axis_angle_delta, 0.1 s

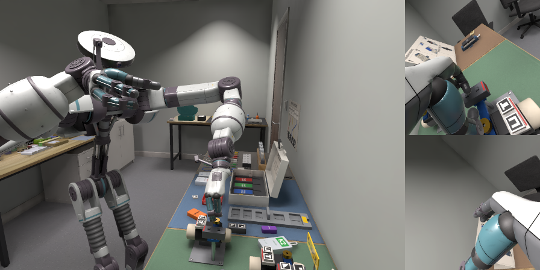R 670 -312 593, 87 46 -17, 44 -89 -13, 119, tips 21 -14 152, 30 130 154, 6 130 155. L 692 -34 144, 10 -3 -99, -46 89 -8, 20, tips 25 -30 133, 25 -85 134, 9 -55 92. Base. Camera 1140 -712 626, -58 78 -22, 80 60 0

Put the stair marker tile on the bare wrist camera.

right position: 0.0 0.2 0.0; rotation: -0.65 0.22 -0.73 0.2; thumb: 0.0 0.0 0.0; index: 0.0 0.0 0.0; middle: 0.0 0.0 0.0
left position: -2.9 3.6 0.1; rotation: -0.34 -0.92 0.18 7.1; gripper: 1.6; thumb: 0.0 -0.1 0.0; index: 0.0 0.1 0.0; middle: 0.0 0.0 0.1
base: 0.0 0.0 0.0
